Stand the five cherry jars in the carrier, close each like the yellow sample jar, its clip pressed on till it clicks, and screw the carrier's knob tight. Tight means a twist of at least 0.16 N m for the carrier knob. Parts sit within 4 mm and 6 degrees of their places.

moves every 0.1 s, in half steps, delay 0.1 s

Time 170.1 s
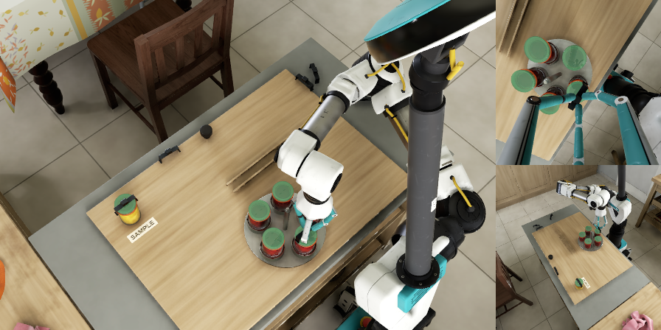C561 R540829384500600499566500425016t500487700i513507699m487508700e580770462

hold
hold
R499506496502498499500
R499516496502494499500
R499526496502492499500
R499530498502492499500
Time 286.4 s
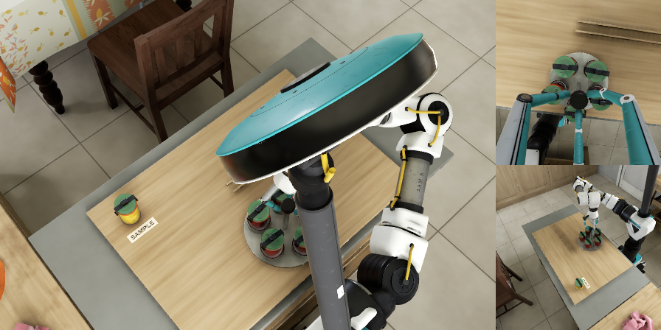C561 R527824398500600500591500542038t500475698i522513699m478514700e606774431

R501498497500362500500
R501498497500362500500t500499500i502501500m498501500
R499498498500362500500t500498501e497522509
R498498497500362500500t500498501
R499498496500360500500i501501500
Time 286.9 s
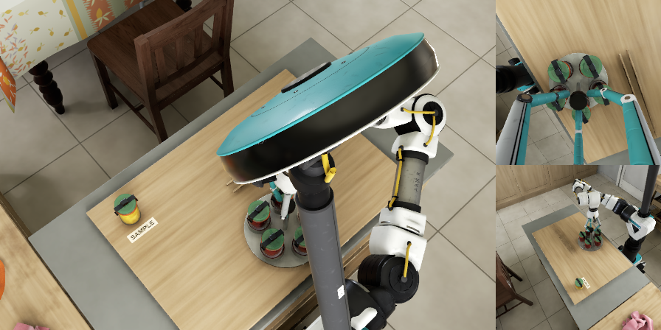C561 R527824398500600500515500599042t500473699i523513699m476515700e604778433

R501498497500360500500t500499500m500499500e496526508
R501498497500360500500
R501498497500362500500e496520505
R499496496500362500500
R498498497500368500500
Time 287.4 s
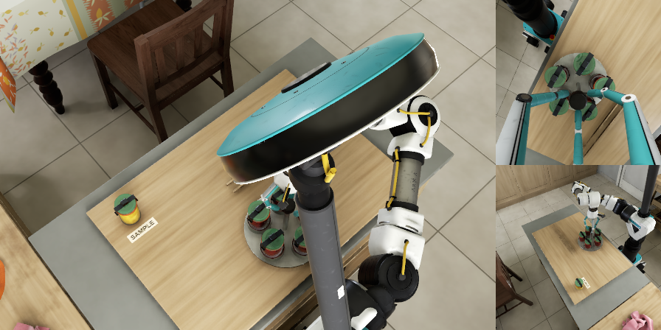C561 R527824398500600500426500567043t500472699i524514699m476514700e602782435

R501498497500406500500
R501498497500448500500
hold
hold
hold
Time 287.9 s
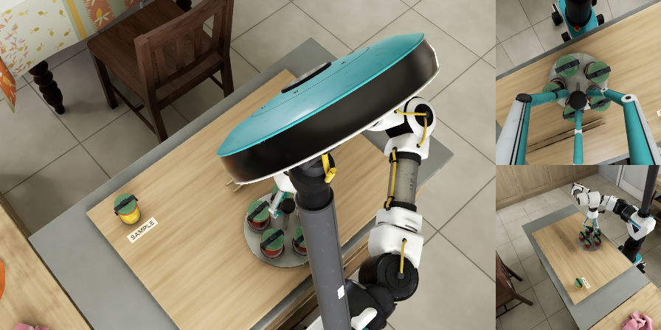C561 R527824398500600500402500521043t500472699i524514699m476514700e600785436

hold
R499498496502502499500t500505500i496498500m505498500
R499498496502504499500
R501498497500510500500t500504500i496498500m504497500e509498496
R499498498500522500500t500500501i496498500m500499500e514494496
R501498497500554500500i496498500
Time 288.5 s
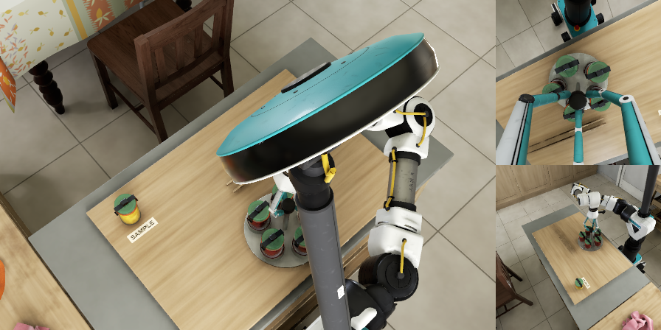C561 R527824398500600500403500525035t500476700i520512699m479512700e600785436

R499498496500586500500i500500501
R501498497500610500500t500509497i491495497m511493497
R501498497500622500500t500515495i483491494m519489494e522488493
R501498497500626500500t500517494i480489492m521487492
R499496496500628500500t500515495m520486492
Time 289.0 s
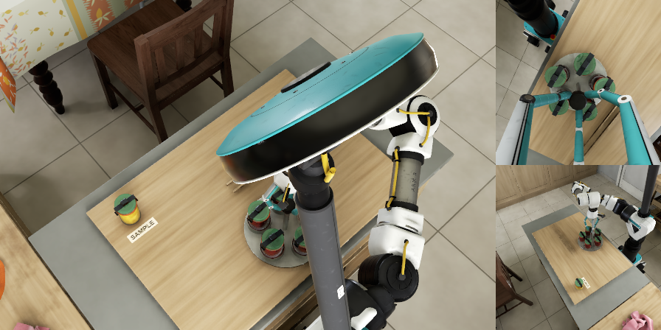C561 R527824398500600500438500579031t500478699i519510699m481513700e602782435

R499498496500628500500t500513496i481490493m518486493e517486493
R499496496500628500500m517486493
R499496496500628500500
R499498496500628500500t500515496i479489492m520484492e517490493
R499498496500628500500t500517495i476487490m523482490
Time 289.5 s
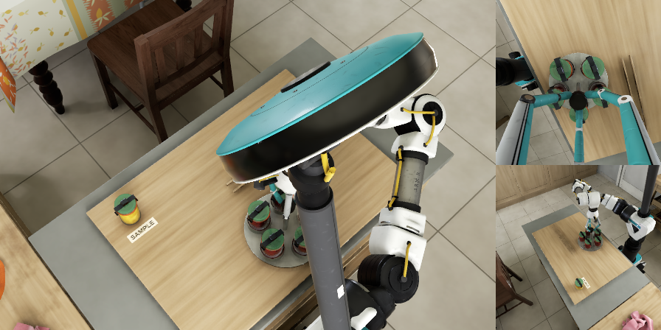C561 R527824398500600500525500597031t500479699i518510699m481513699e604778433

R499496496500626500500t500519494i473486489m525481489e518486491
R499498496500626500500
R499496496500624500500
R499496496500604500500e513488491
R498496494500580500500
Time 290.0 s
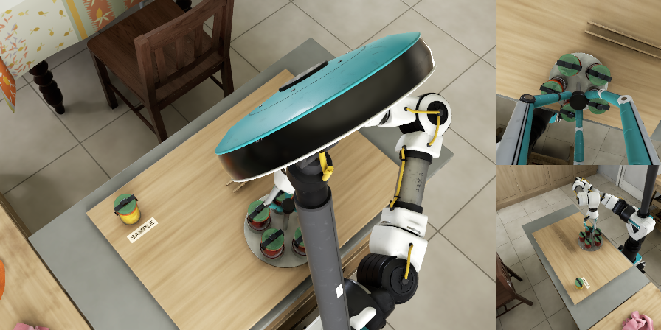C561 R527824398500600500591500541030t500479699i518510699m482513699e606775432

R498496494500562500500
R498498494500554500500
R498496494500552500500
R498496494500552500500
R498496494500552500500t500518494i473487489m524480489
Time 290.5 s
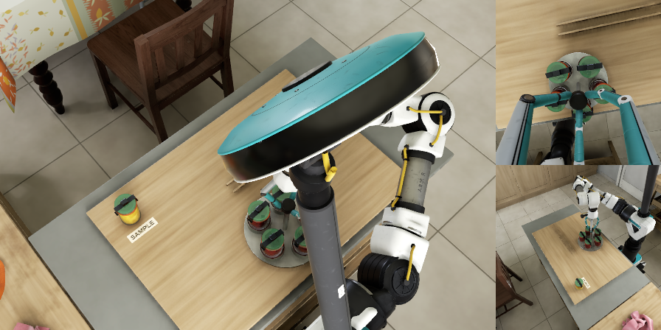C561 R528824398500600500600500498030t500479699i519510699m482513699e607773431

R498496494500550500500
R498496494501550502500e511498495
R498496494501550502500
R498496494500550500500
R498496494500550500500
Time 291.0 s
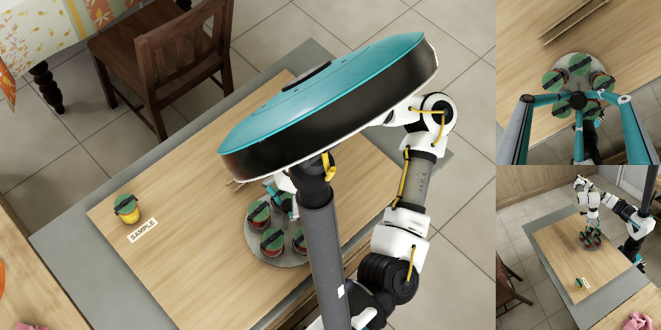C561 R528824398500600500592500462030t500479699i518510699m482512699e607771430

R497496495500550500500
R497496495500552500500e511494495
R497496495500552500500
R497496495500550500500
R497496495500550500500
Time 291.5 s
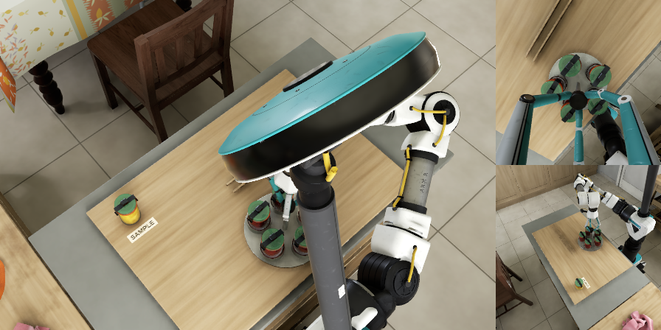C561 R528824398500600500572500431030t500478699i518510699m482512699e608770429

R497496495501550502500
R497496495501552502500
R497496495501552502500
R497496495500552500500i471489489m523480489e512498497
R498496497500548500500
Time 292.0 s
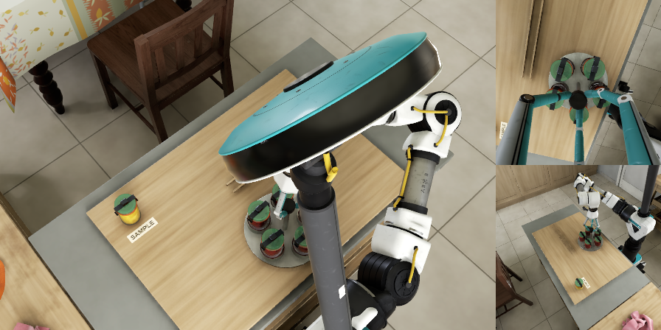C561 R528824398500600500543500410030t500478699i519509699m483513699e608769429

R498496497500540500500i471491489m521479489
R498496497500530500500
R498496497500522500500t501519494i470492488m520477489
R501498497500494500500
Rt501519494i469494489m519476489
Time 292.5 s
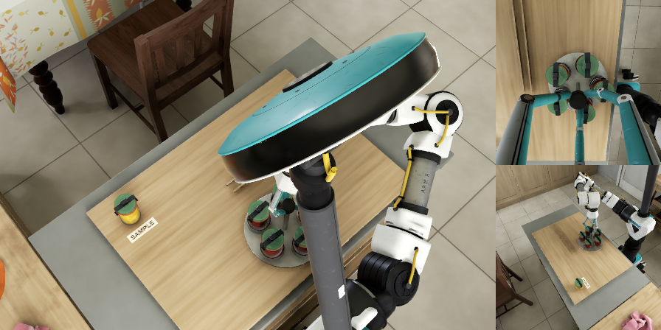C561 R528824398501600500521500402030t500478699i520508699m484513699e609767428

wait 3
Rt501513497i481495494m515486494
R498496497t500503499i495499499m503496499
Rt500499500i501500500m499500500
Rt500499500i501501500m499500500
Rt500498500m498500500
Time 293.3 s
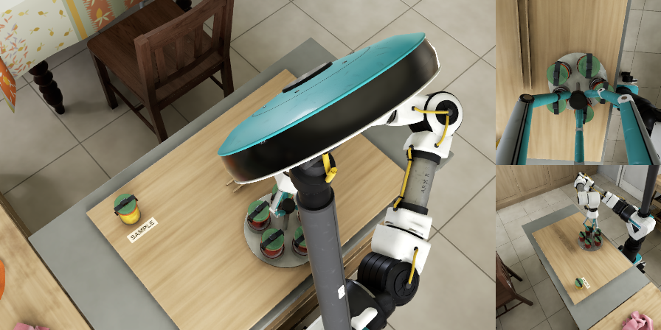C561 R528824398500600500527500404034t500476699i521509699m481514699e609768428

Rt500498500i501501500m498501500
Rt500493500i506505500m493503500
Rt500488500i511509500m489505500
Rt500486500i513509500m487506500
Ri508506500m491504500
Rm495502500
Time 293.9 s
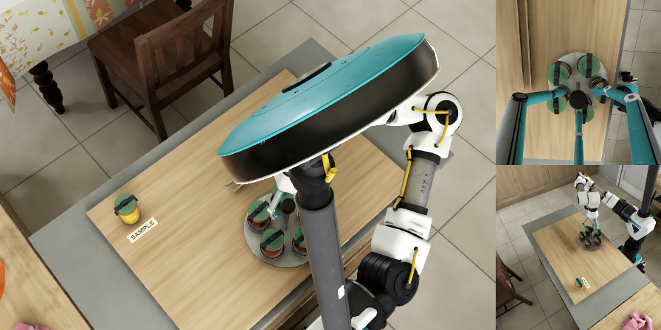C561 R528824398500600500527500404061t500462699i532518700m469519699e609768428

hold
hold
R501496497
R501492497
R501480497
R499464496
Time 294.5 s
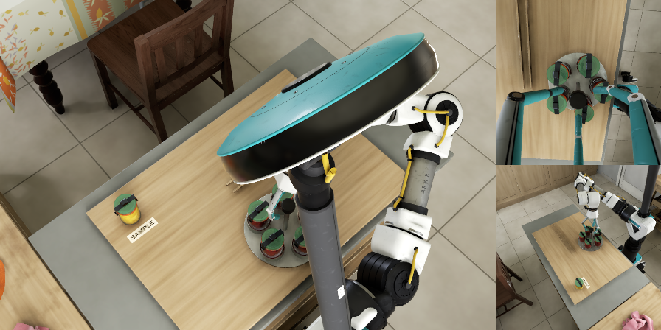C561 R528824398500600500527500404069t500459699i535521700m465521699e609768428

R501436494
R507412488e500470486
R519398475e508464480
R536400457
R551416439
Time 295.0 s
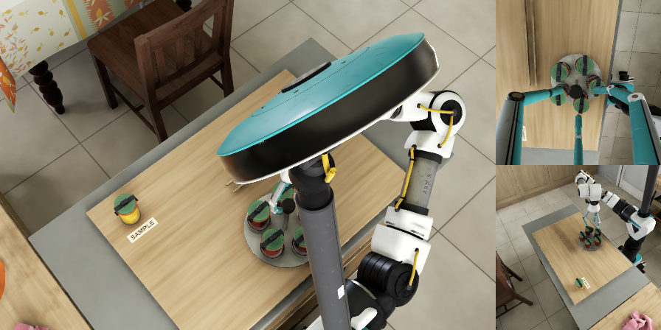C561 R529809396500600500527500404069t500459699i535521700m465521699e609763426

R555438434
R547460444
R533474459
R518486476
R508492487500500500500
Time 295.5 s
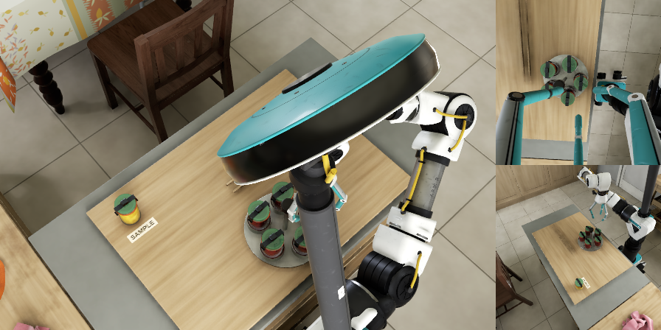C561 R539798386500600500527500404069t500459699i535521700m465521699e612758422

hold
hold
hold
hold
hold
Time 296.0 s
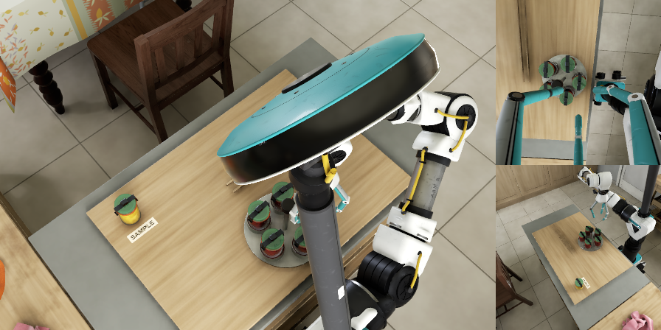C561 R539798385500600500527500404069t500459699i535521700m465521699e613758422

hold
hold
hold
hold
hold
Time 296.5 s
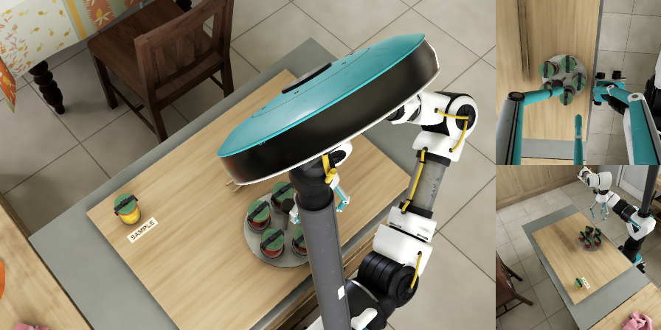C561 R539798385500600500527500404069t500459699i535521700m465521699e613758422

done
